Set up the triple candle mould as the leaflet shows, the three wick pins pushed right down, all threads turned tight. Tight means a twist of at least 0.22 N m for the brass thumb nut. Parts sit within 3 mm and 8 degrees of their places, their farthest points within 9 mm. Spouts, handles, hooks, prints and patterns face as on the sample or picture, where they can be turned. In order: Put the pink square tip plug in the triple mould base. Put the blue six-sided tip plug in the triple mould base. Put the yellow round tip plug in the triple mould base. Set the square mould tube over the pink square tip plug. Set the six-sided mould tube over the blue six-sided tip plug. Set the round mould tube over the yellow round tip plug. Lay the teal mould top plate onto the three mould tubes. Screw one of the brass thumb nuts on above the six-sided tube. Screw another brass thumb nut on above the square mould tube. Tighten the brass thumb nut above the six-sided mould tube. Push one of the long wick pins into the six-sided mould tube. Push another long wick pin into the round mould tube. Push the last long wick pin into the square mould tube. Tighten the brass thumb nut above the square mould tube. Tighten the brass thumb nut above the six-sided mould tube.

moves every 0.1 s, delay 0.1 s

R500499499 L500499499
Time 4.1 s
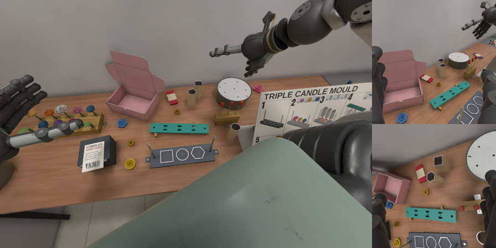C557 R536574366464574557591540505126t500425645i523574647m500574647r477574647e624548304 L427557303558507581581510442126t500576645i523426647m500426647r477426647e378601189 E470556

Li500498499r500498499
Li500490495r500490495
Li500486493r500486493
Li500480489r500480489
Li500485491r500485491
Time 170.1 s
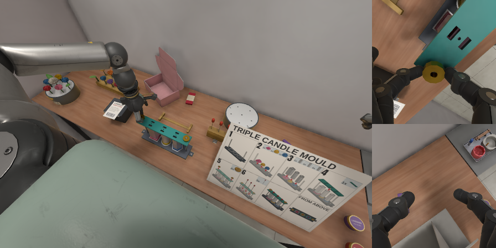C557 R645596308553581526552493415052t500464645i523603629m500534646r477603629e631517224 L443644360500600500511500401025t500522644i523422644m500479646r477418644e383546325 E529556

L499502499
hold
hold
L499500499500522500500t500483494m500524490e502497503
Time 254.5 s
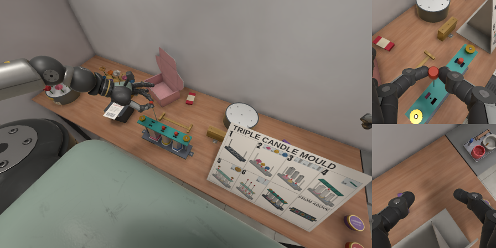C557 R645596309553581526552493415052t500464645i523603629m500534646r477603629e631516225 L458611353575564517518505402009t500514644i523419644m500486646r477414642e361542278 E529556

hold
hold
hold
hold
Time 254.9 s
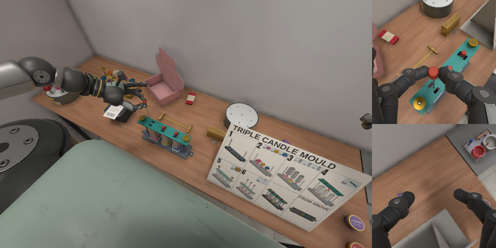C557 R645596309553581526552493415052t500464645i523603629m500534646r477603629e631516225 L454611354574564518520505402009t500514644i523419644m500486646r477414642e361542277 E529556

hold
L500499498
hold
hold
L500504499
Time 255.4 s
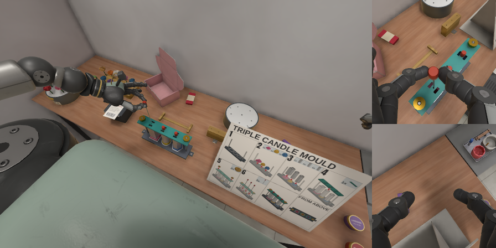C557 R645596309553581526552493415052t500464645i523603629m500534646r477603629e631516225 L454611353574565518520505402009t500514644i523419644m500486646r477414642e361542277 E529556

L500508499
L499508499
L499506498
L500506498
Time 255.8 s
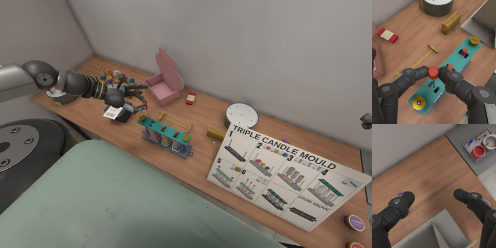C557 R645596309553581526552493415052t500464645i523603629m500534646r477603629e631516225 L454615353574565518520505402009t500514644i523419644m500486646r477414642e361542278 E529556

L501505499
L501503499e499505502
Le499504501
hold
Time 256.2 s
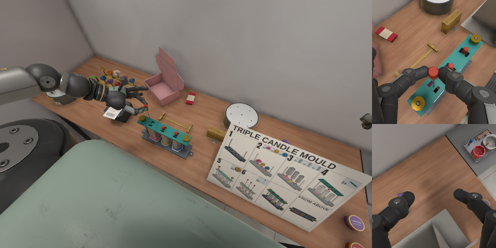C557 R645596309553581526552493415052t500464645i523603629m500534646r477603629e631516225 L454617353574564518520505402009t500514644i523419644m500486646r477414642e361543278 E529556

hold
hold
hold
hold
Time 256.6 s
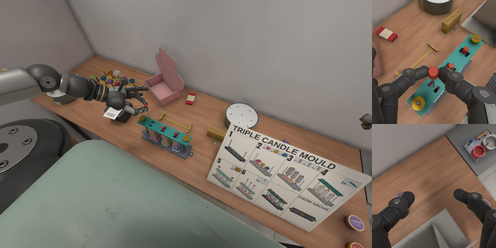C557 R645597309553581526552493415052t500464645i523603629m500534646r477603629e631516225 L454617353574565518520505402009t500514644i523419644m500486646r477414642e361543278 E529556

L500506499t500486494m500523489r500499499
L500514499t500476488i500499499m500536478r500498498
L500521499t500471484m500542471r500499499
L500525498i500501500m500542470r500502501
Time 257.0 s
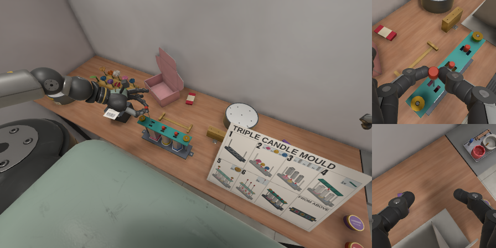C557 R645597309553581526552493415052t500464645i523603629m500534646r477603629e631516225 L454622354574565518520505402008t500513644i523419644m500487646r477413641e361544281 E529556

L501527498i500502501r500505503
L501527498i500503501
L501522498
L500516499
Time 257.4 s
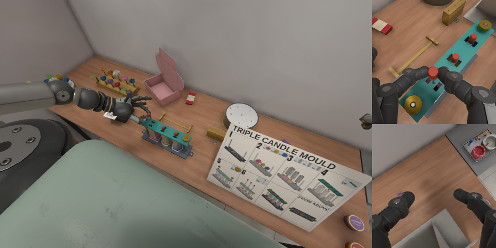C557 R645597309553581526552493415052t500464645i523603629m500534646r477603629e631516225 L455634353574564518520505402008t500513644i523422645m500487646r477417643e363545286 E529556

L500508499
hold
hold
hold
